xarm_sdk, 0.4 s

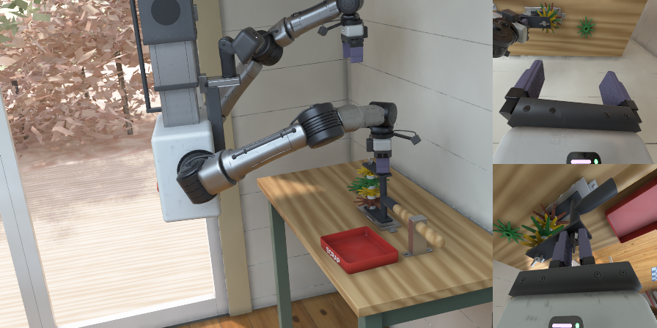R 601 -90 192, 0 0 -100, -26 -97 0, 15. L 570 124 509, 0 0 -100, 0 100 0, 94. Base. Camera 113 -1828 868, 4 94 -33, 99 -7 -10
right.set_servo_cartesian([601.0, -89.6, 192.4, -179.9, 0.1, -14.9])
right.set_gripper_position(135)
left.set_servo_cartesian([570.1, 124.4, 508.5, -180.0, 0.0, -179.9])
left.set_gripper_position(850)
base.move(0.0, 0.0, 0.0)

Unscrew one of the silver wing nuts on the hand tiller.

right.set_servo_cartesian([602.4, -89.6, 192.3, -179.9, 0.2, -4.9])
right.set_gripper_position(346)
left.set_servo_cartesian([570.2, 124.7, 508.7, -180.0, 0.0, -179.9])
base.move(0.1, 0.0, 0.0)
